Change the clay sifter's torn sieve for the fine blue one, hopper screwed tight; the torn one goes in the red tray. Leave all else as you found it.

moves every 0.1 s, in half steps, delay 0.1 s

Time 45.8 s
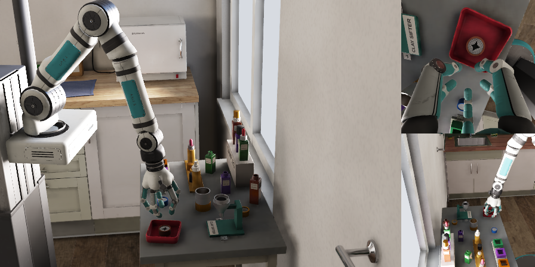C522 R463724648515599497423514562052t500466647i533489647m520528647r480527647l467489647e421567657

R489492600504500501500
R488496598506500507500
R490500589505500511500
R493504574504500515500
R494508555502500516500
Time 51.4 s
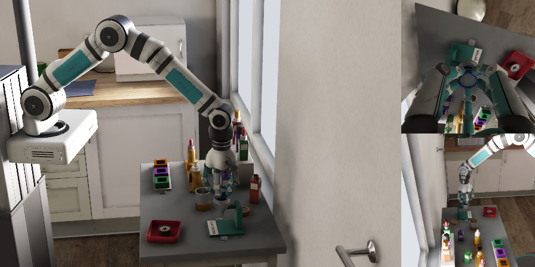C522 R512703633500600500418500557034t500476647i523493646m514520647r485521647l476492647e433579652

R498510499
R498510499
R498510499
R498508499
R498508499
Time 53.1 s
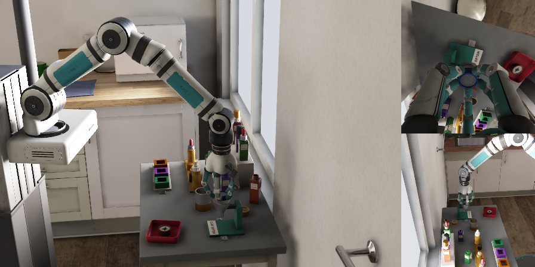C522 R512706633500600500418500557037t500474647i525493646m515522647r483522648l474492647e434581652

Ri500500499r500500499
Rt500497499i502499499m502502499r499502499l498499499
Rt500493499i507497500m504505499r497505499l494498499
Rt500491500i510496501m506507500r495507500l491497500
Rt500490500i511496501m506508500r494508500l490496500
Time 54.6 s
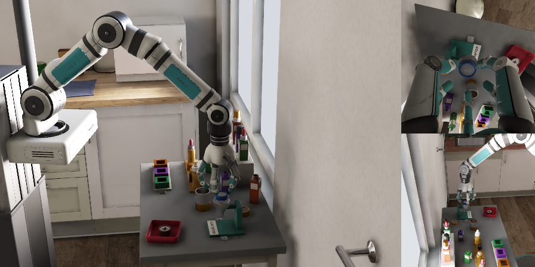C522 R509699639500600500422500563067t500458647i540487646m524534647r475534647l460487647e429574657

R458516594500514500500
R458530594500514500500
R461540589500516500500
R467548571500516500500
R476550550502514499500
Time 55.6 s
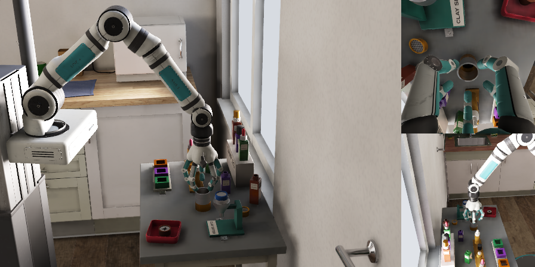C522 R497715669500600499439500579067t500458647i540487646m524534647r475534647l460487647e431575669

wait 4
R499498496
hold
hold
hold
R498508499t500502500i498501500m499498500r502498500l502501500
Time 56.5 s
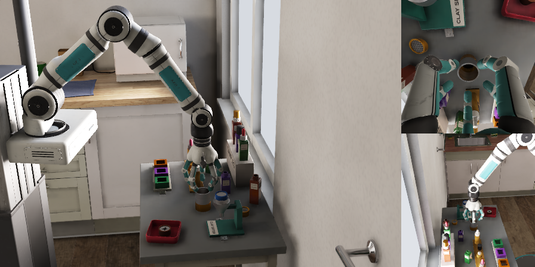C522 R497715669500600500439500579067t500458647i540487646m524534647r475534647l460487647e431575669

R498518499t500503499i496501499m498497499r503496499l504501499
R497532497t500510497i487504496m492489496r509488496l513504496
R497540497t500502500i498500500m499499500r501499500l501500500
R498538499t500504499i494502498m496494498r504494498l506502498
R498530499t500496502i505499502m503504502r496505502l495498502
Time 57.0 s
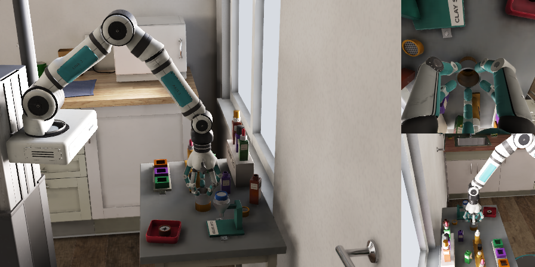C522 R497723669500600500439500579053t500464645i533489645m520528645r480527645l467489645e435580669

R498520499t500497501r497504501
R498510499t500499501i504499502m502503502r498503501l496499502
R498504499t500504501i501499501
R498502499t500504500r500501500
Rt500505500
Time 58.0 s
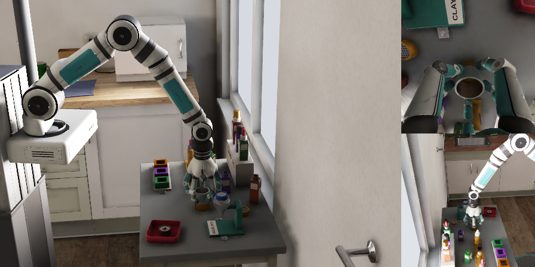C522 R497727669500600500439500579053t500472647i536488647m522531647r478531646l463488647e437582669

R498496499t500510495i483506494m489484493r510486495l517505494
R498488499t500517490i474509488m483476487r516477488l526508488
R499474498t500521488i476508488m482475485r518477486l524508488
R500450492i479507489l521507489
R504430484500498500500t500520489
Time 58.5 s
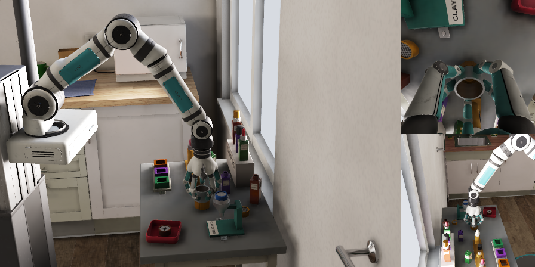C522 R497724669500600500438500579048t500474646i528491644m521528646r479528646l472491644e434578669

R510418468
R516414452500498500500m481476486
R522416441
R526420433500498500500
R528428426
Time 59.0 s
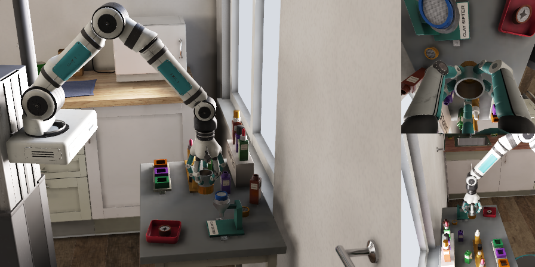C522 R501702658500600500437500578048t500474646i528491644m521528646r479528646l472491644e426570663

R531436422500498500500
R531450422
R528464426500498500500
R522484441t500519490r519479487
R517502456500498500500
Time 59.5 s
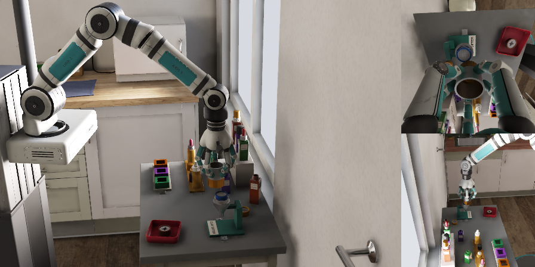C522 R510689638500600500436500577048t500474646i528491644m521528646r479528646l472491644e426571656

R507514473
R503516489
R499510496
hold
hold
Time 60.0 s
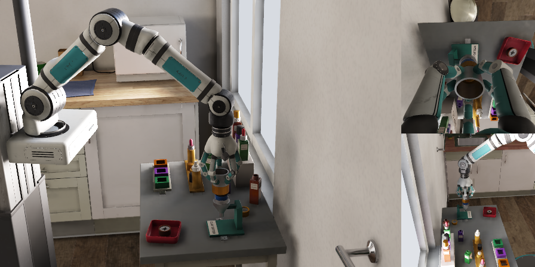C522 R512692633500600500435500576048t500474646i528491644m521528646r479529646l472491644e428574654

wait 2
R499500498
R501502496
R502504493
R501506496
R499508498i479507489m480477485r519479486
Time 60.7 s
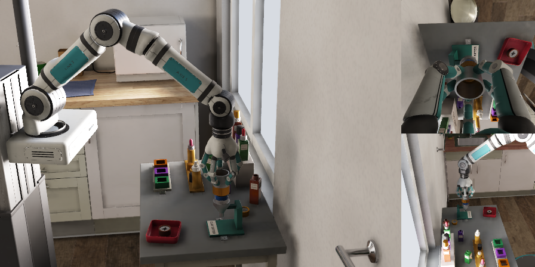C522 R513693633500600500435500576048t500474646i528491644m521528646r479529646l472491644e429575653

R498508501
R498506499
R498506499
R498506499
R498508501
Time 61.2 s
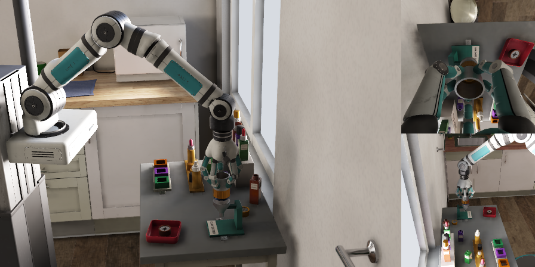C522 R513695633500600500435500576048t500474646i528491644m521528646r479529646l472491644e430576653

R498506501500494500500
R498506501500480500500
R498504501499468498500
R498506501500464500500
R498504501500464500500
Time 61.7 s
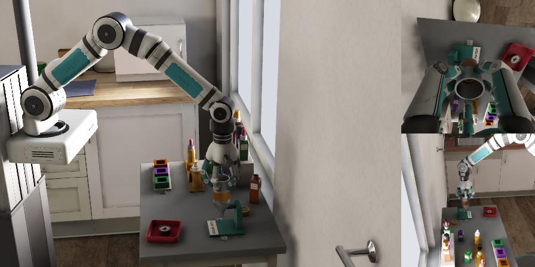C522 R513697633500600500424500564048t500474646i528491644m521528646r479529646l472491644e431577653

R500504500500466500500
R500504500500470500500r520479486l520506490
R498508499
R498508499
R498514499
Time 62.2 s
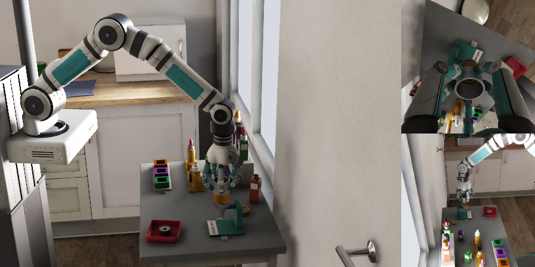C522 R513699633500600500411500545048t500474646i528491644m520529646r479528645l472491644e432578653

R498516499500500500500
R498498499
Ri478507489m483476486r517477487l522507489
hold
hold
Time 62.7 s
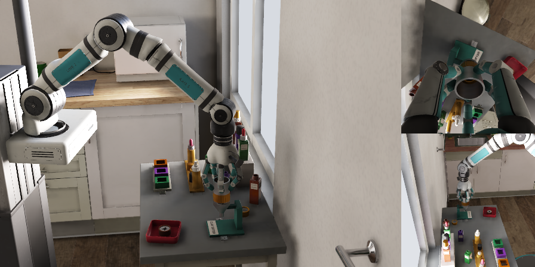C522 R513699633500600500411500545048t500474646i528491644m521528646r479528645l472491644e432578653

hold
hold
R498500499500520500500
R498500499499540498500
R497502497499550498500
R497502497500550500500
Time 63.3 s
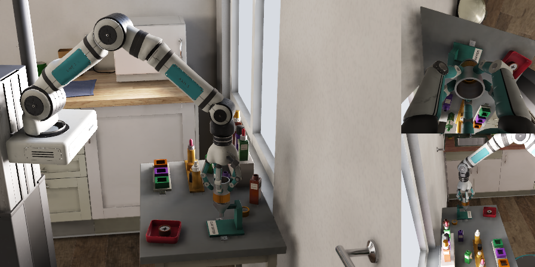C522 R513699633500600500423500564048t500474646i528491644m521528646r479528645l472491644e431578653

R497502497500550500500
R495502497500552500500m481477486r517478487
R495502497500552500500
R495502497500550500500
R495502497500550500500
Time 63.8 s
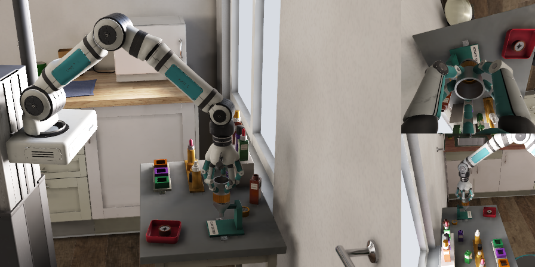C522 R512699632500600500459500591048t500474646i528491644m521528646r479528645l472491644e431578653

R496504499500552500500
R496502499500554500500
R496502499500558500500
R494504500500562500500
R494502502500566500500i478508488m480477486l522505489
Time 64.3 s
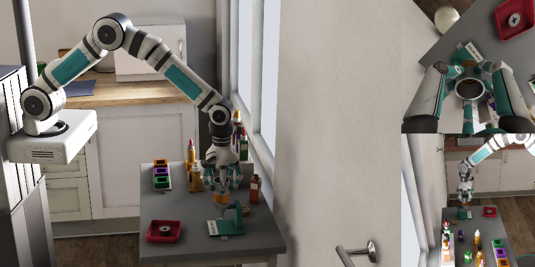C522 R512699632500600500507500600048t500474646i528491644m521528646r479528645l472491644e431577652

R494502502500570500500
R497504503500576500500
R497504503500586500500
R497502503500594500500
R499502504500602500500
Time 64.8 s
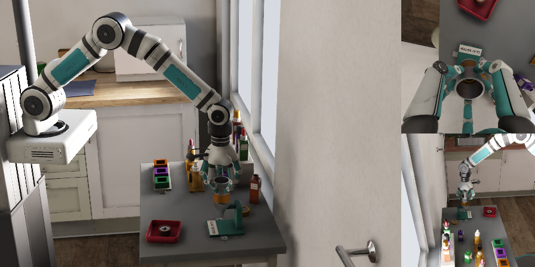C522 R511699633500600500572500569048t500473646i528491644m521528646r479528645l472490644e431577653

R499504504500608500500
R501502502500610500500
R502502501500610500500
R502502501499610498500
R504504499499610498500
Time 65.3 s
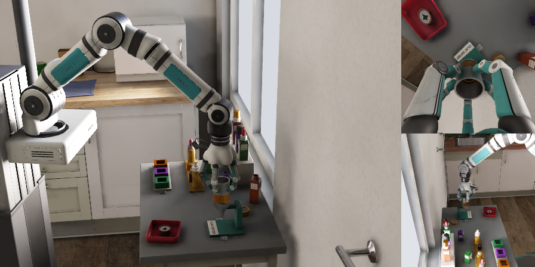C522 R511699634500600500598500478048t500473646i528490644m520528646r479527645l472490644e431577653

R504504499500610500500
R503502497500610500500
R503502495499610498500m481479487r517480488l522508489
R502504493499610498500
R500502494499610498500
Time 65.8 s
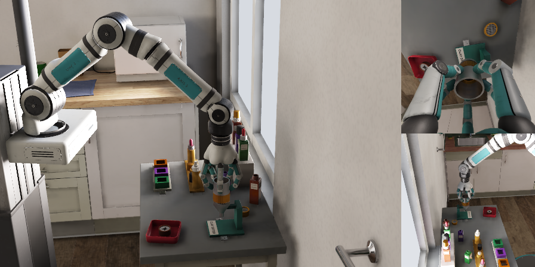C522 R512699634500600500535500406048t500473646i528490644m520527646r479527645l472490644e431577653

R500502494500610500500
R498504492500610500500
R496504493500610500500
R496504493500610500500
R494504493500610500500
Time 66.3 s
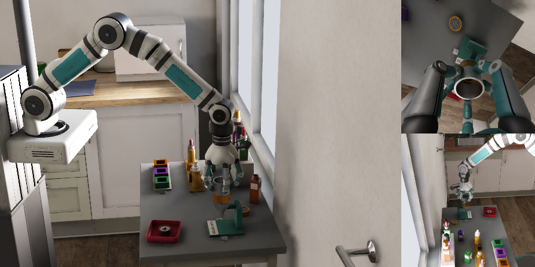C522 R513699634500600500441500419048t500473646i528490644m520528646r479527645l472490644e431577653

R492504494498610501500
R492504494498610501500
R491504496500602500500t500515493i484506493m487485492r513486493l516505493
R491504496500572500500t500504498i495502498m496495498r504496498l505502498
R491504498501538502500t500499500i500501500m500501500r499500500l500500501
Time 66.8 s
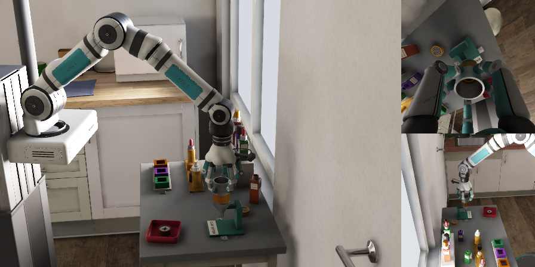C522 R513699634501600500400501494049t500472646i528490644m521527646r478527645l471489644e431577653

R491504498501516502500i501500500m500501500r500501500l500501500
Rm500501500r500501500l500501500
Rt500500499i500501500m500501500r500501500l500500499
Rt500498500i502500500m502503500r498503500l498499500
Rt500493499i506499500m502504500r497504500l494499500
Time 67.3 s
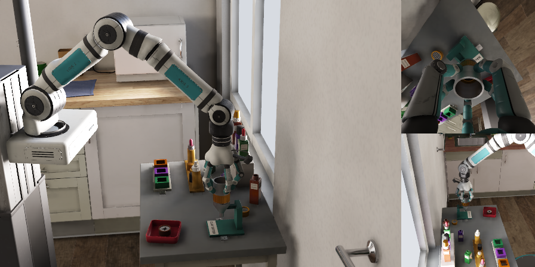C522 R512700633500600500400500501054t500468646i531489645m522529646r477529645l469488645e431577653

Rt500492500i508499501r498504501l492499501
R498498499500484500500t500493500i506499501m501501500l494500501
R498498501500444500500t500498500i502500501m500499500r501501500l498500501
R498498501500410500500t500501500i499500501m499499500r501499500l501501501
R498498499500396500500r502499501
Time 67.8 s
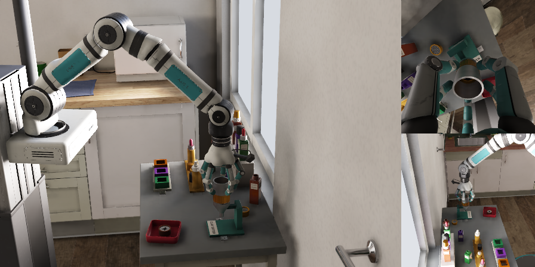C522 R512700634500600500406500465063t500461646i537488646m523532646r476533646l462488646e431577653

R498498499500392500500r501498500
R498498499500392500500r501499500
R498498499500394500500
R498498499500394500500
R498498499500392500500
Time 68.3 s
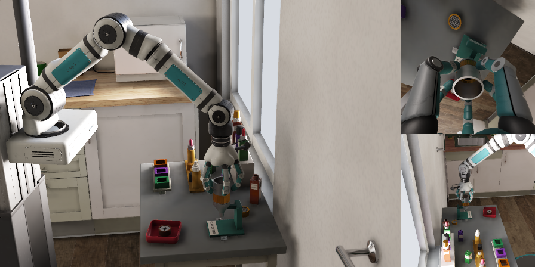C522 R512700634500600499478499402061t500462646i536488647m523531646r477531646l463488646e431577653

R498498499500392500500
R498498501500394500500
R498498501500394500500
R498498499500392500500
R498498499501392502500
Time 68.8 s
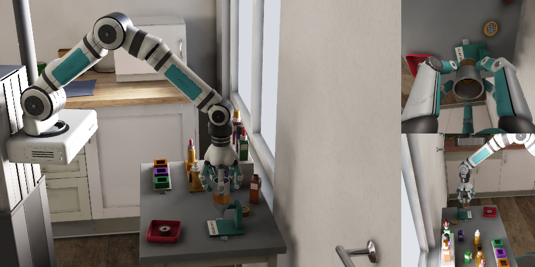C522 R512700634500600499570499428061t500462646i536488647m523531646r477531646l463488646e431577653

R498498499501394502500
R498498499500394500500
R498498499500394500500
R498498499500392500500
R498500501500392500500
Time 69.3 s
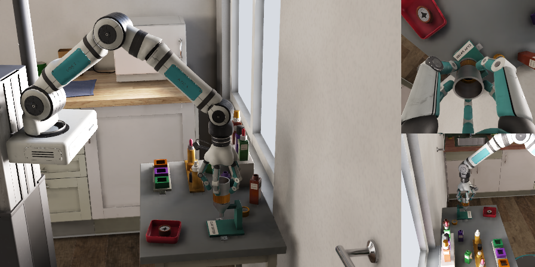C522 R512700634500600500598500519061t500462646i536488647m523531646r477531646l463488646e431577653

R498500501500394500500
R498498501500394500500
R498498499500392500500
R498498499500392500500
R498498499500394500500
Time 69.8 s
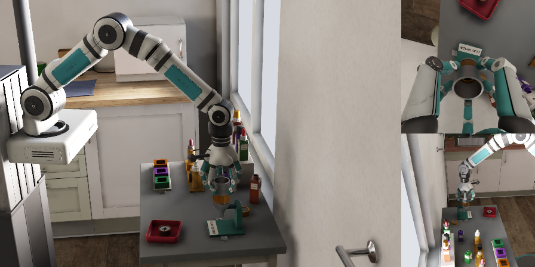C522 R512700634500600500538500593061t500462646i536488647m523531646r477531646l463488646e431577653

R498498499500394500500
R498498499500392500500
R498498499500392500500
R498498499500394500500i498501500r501499500l501500500
R498498499500394500500t500504500i495502500m498497500r503496500l505501500
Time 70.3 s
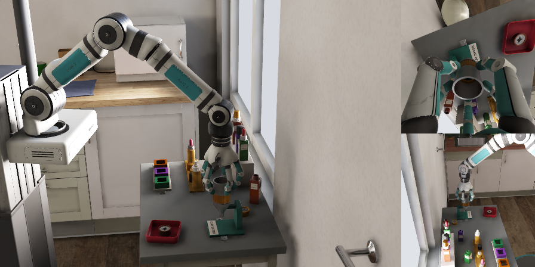C522 R512700634500600500443500582061t500462646i536488647m523531646r477531646l463488646e431577653

R498498501500398500500
R498498501500432500500t500504500i495502500m498497500r503496500l505501500
Rt500504500i495502500m498497500r503496500l505502500
Ri500499500m498497501r503496500l505502500
Rt500499501m498497501r499500500l500501500
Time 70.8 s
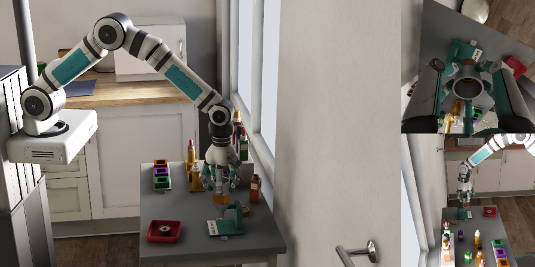C522 R512700634500600500411500545051t500467646i532491647m520528647r481527647l469490647e431577653

Rt500502499i493501498m498497499r503496498l505502498
Rt500511495i481506492m491488493r510486493l516506492
R498500499t500520491i472509486m485480487r516478487l526509486
Rt500521490i469510483m483477485r518475484l530510484
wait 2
R496498499500542500500
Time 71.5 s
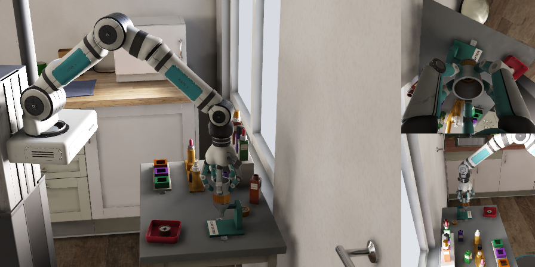C522 R512700634500600500411500546047t500468646i530490646m518526646r482525646l470490646e431577653

R496498499500586500500
R496498499500606500500
R496498499500608500500
R496498499500608500500
R496498499500608500500
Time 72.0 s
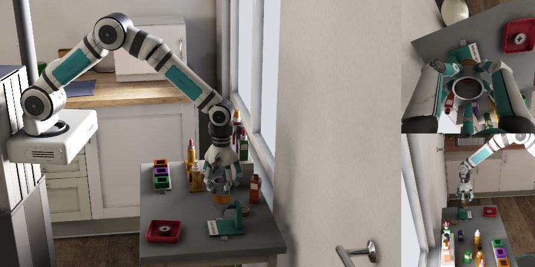C522 R512700634500600500480500598047t500468646i530490646m518526646r482525646l470490646e431577653

R496498499500608500500
R496498499500606500500i470511484m485477486l529508485
R496498499500606500500
R496498499500608500500
R496498499500608500500
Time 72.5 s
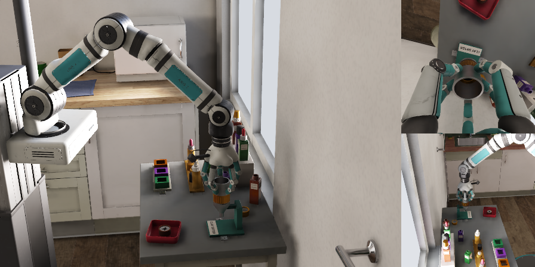C522 R512700634500600500571500570047t500469646i530491646m518526646r482525646l470490646e431577653

R496498499500608500500
R496498499500608500500
R496498499500608500500
R496498499500606500500
R496498499500606500500m485476485
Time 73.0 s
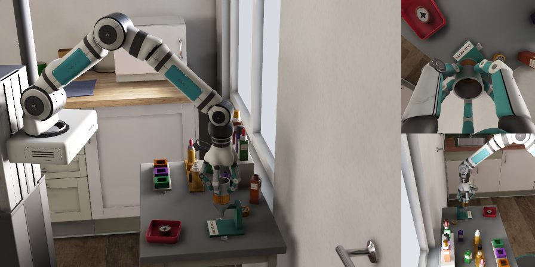C522 R512700634500600500598500479047t500469646i531491646m518526646r482525646l471490646e431577653

R496498499500608500500
R496498501500608500500
R496498501500608500500
R496498499500608500500
R496498499500608500500
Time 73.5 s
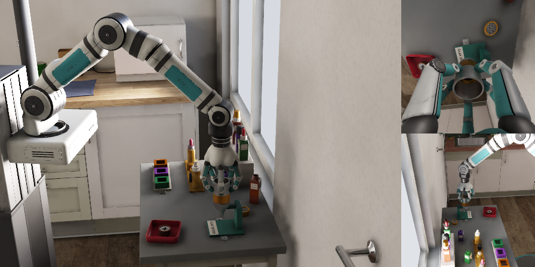C522 R512700634500600500536500407047t500469646i531491647m519526646r482525646l471490646e431577653

R498498499500606500500
R498498499500606500500
R498498499500608500500
R498498499500608500500
R498498499500608500500
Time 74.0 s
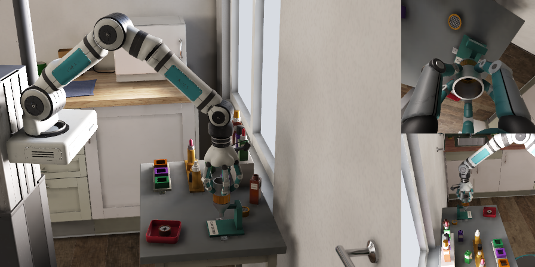C522 R512700634500600500442500419047t500468646i531491647m519525646r482525646l471490646e431577653

R498498499500608500500t500518492i473510486m485479487r515478487l526506487
R498498499500606500500t500508497i487505495m493490495r507489495l513503495
R498498499500606500500t500499500i500500501m500499500r501500500l500501500
R498498499500580500500i501500500m501500500r500501500l499500500
R498500499500538500500m501500500
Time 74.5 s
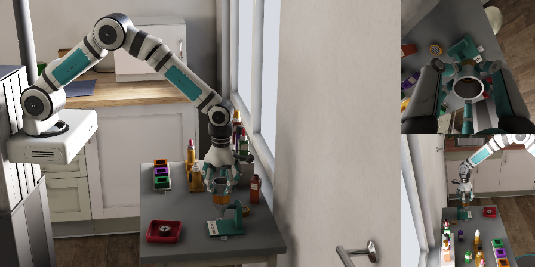C522 R512700634500600500400500497050t500466646i532490647m520526646r481527647l469490647e431577653

Rt500500499i500500499m500501499r500500499
Rt500499500i501500500m500502500r499501500l499499500
Rt500496500i504499500m502504500r497503500l497498500
Rm502503500l497498499
R498498499500492500500
R498498501500456500500m501501500r499502500l497500500
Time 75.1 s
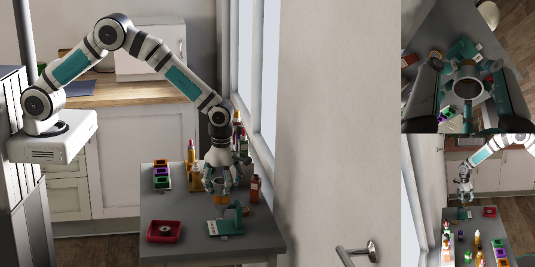C522 R512701633500600500400500500058t500462646i536489647m522530646r479530646l466488646e432578653

R498498501500416500500r499501500
R498498499500398500500t500500501i500499500
R498498499500394500500
R498498499500392500500t500499500
R498498501500392500500m500501501
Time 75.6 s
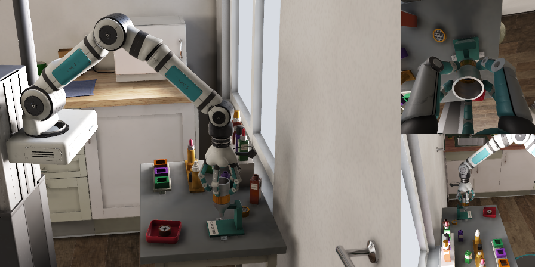C522 R512701634500600500430500428060t500462647i536488647m522530646r478531646l463488646e432578653

R498498499500394500500
R498498499502394499500
R498498499502392499500
R498498499500392500500
R498498499500394500500
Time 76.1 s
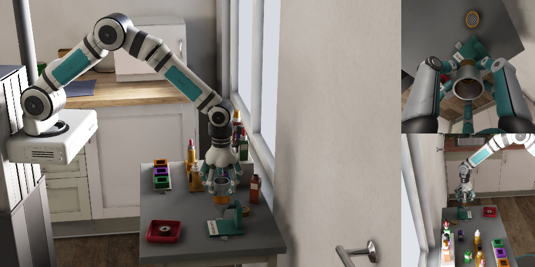C522 R512701634500600500522500403061t500461646i536488647m523531647r478531646l463488646e431578653

R498498501500394500500
R498498499500392500500
R498498499500392500500
R498498499500394500500
R498498501500394500500
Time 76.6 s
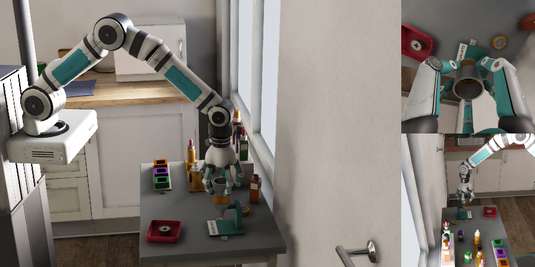C522 R512701634500600500594500465061t500461646i536488647m523531647r478531646l463488646e431578653

R498498501500392500500
R498498499500392500500
R498498499500394500500
R498498499500394500500
R498498499500392500500
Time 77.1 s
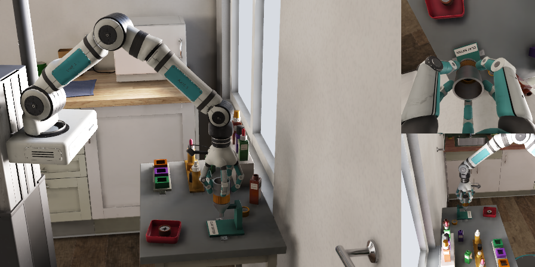C522 R512700634500600500581500559061t500461646i536488647m523531647r478531646l463488646e431578653

R498498499500392500500
R498498501500394500500
R498498501500394500500
R498498499500392500500
R498498499500392500500
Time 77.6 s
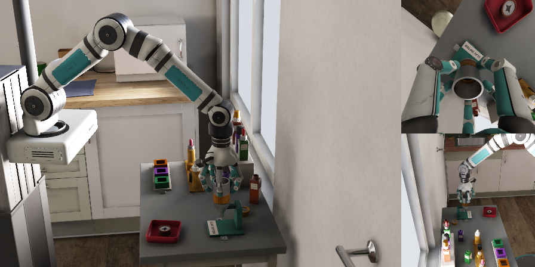C522 R512700634500600500494500600061t500461646i536488647m523531647r478531646l463488646e432578653

R498498499500394500500i498501499m499499499
R498498499500394500500t500503500i495502499m497496499r502497500l504501500
R498498499500394500500t500504500i495502500m497496500r502496500
R498498501500420500500t500504500i496501500m498496500r502496500l504501500
R498498501502462499500t500504500i496501500m498496500r503496500l504501500
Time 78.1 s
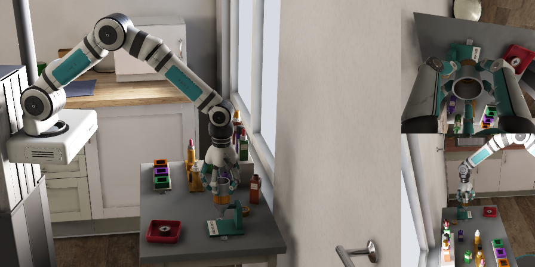C522 R512700634500600500415500552054t500464646i532490647m520528646r479528646l466489646e432578653

Rt500504500i499500500m497496500r503497500l504501500
R498498499499500498500t500499500m499499500r503497500l501500500
Rt500507498i488503496m494491496r506492496l510503496
Rt500519491i473508486m485478486r516478486l526509486
Rt500530484i461512474m477468475r523468475l538513475
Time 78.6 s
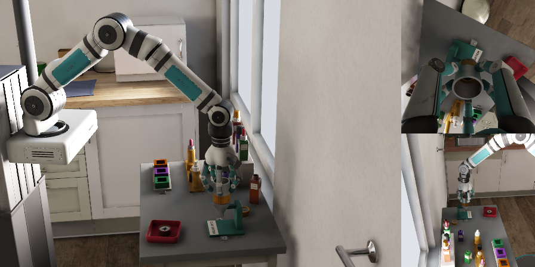C522 R512700634500600500410500544048t500466646i531490647m518525646r481525646l469490646e431577653

R498498499500528500500t500530483i460513472m476467473r524467473l539513473
R498496499500568500500i460512473m477468474l539512474
R498496499500596500500l539511474
R498496499500604500500l539510474
R498496499500606500500
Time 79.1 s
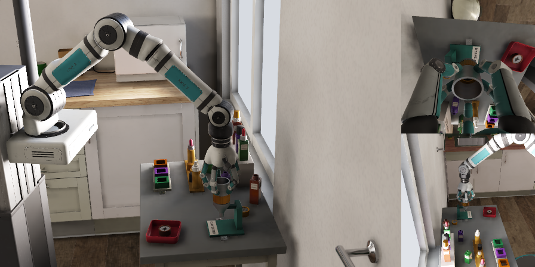C522 R512701634500600500444500583046t500468645i529491646m518524645r482525646l470491646e432578653

R498496499500606500500
R498496499500604500500
R498496499500604500500
R497496497500606500500
R497496497500606500500
